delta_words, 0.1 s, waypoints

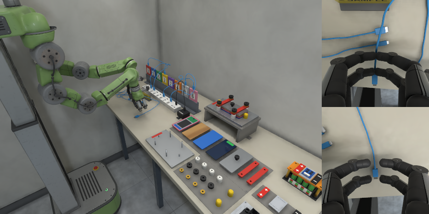R -170 702 1089, 11 99 7, 52 0 -85, 15, tips 19 -15 130, 18 15 131, -18 15 130, -18 -15 130. L -227 695 1226, 0 100 0, 63 0 -78, 0, tips 18 7 131, 18 -6 131, -18 -8 131, -18 7 131. Base. Camera 1557, -3 54 84, 100 5 0

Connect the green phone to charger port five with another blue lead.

R down 5 away 1 tipaway 0 open 1t500500500i500500500m500500500r500500500 L near 1 tipaway 0t500493496i500513492m500514491r500486491 B500500500
